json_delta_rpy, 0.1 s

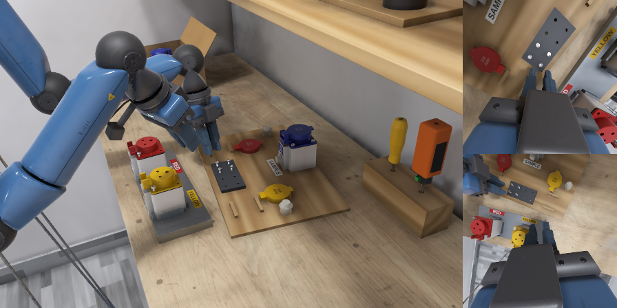R 424 -107 213, 42 18 -89, 40 -92 1, 15. L 523 80 65, 8 -23 -97, -95 -32 0, 17. Base. Camera 264 -786 614, 28 79 -54, 92 -38 -7

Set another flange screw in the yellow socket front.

{"right": {"position": {"x": 1.5, "y": -23.8, "z": 6.7}, "rotation": {"roll": 0.2, "pitch": -0.7, "yaw": -1.9}}}
